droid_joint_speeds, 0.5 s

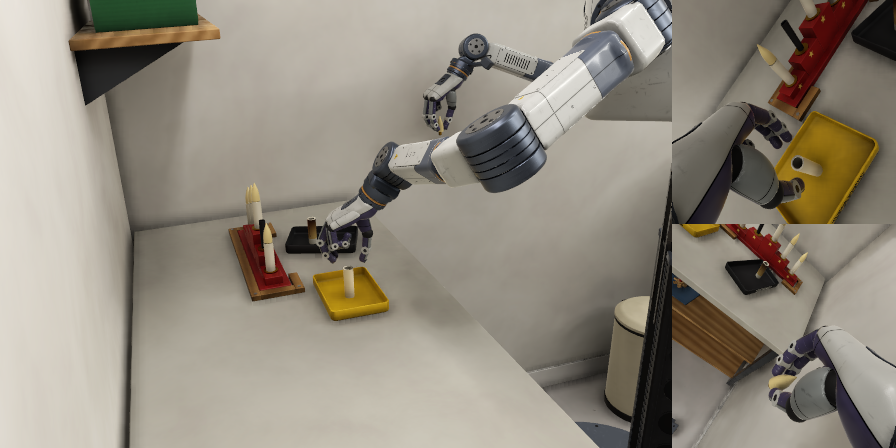R joints 1 49 8 113 68 -77 -23, 466 -357 219, 0 0 -100, 80 60 0, 11, tips 15 34 124, 24 60 124, 6 60 125, -10 43 56, -22 41 51. L joints 54 52 -84 101 26 -57 74, 557 245 97, 0 0 -100, -100 -9 0, 45, tips 15 -17 124, 24 -76 125, 6 -77 126, -10 -40 66, -22 -39 59. Torso joints 877. Base. Camera 201 1369 648, 30 -88 -38, -95 -30 -5

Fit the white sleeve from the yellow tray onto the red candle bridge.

[0.00, 0.00, 0.00, 0.00, 0.00, 0.00, 0.00, 1.00, 0.000, 0.000, 0.000, 0.000, 0.000, 0.000, 0.000, 0.000, 0.000, 0.000, 0.000, 0.000, 0.000, 0.000, 0.000, -0.05, -0.07, -0.06, -0.14, -0.09, 0.10, 0.06, 0.86, 0.000, -0.027, 0.000, 0.000, 0.034, 0.000, 0.000, 0.034, 0.000, 0.000, 0.000, 0.000, 0.000, 0.000, 0.000, 0.001, 0.000, 0.000, 0.000]
